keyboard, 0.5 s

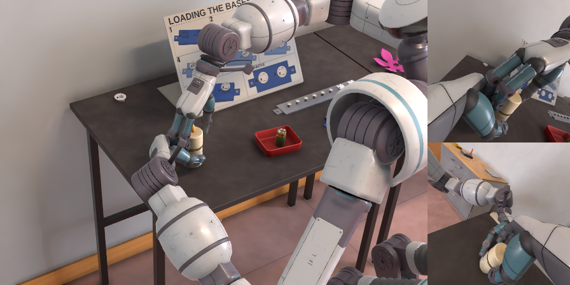R -8 1125 1482, -1 100 1, -61 1 -79, 63, tips 21 16 153, 30 100 154, 6 100 155. L -15 1178 1480, 67 49 56, 64 -1 -76, 47, tips 22 -26 153, 30 -92 155, 7 -94 154. Camera 1214, 2 61 79, 100 -4 0

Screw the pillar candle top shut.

R> a1 r1 w1 q16 x17 thumb 0 7 0 index 0 -9 0 middle 0 -9 -1 L> x15
